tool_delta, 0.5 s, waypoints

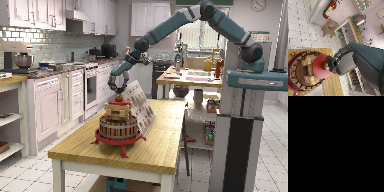R -112 235 1238, -2 98 18, -90 6 -43, 23, tips 16 27 124, 22 65 125, 4 65 125. Base. Camera 531, 1 21 98, 100 -4 0

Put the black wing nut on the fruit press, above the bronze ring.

R499500493500500500485t501521493i499486495m500494497 B500500500
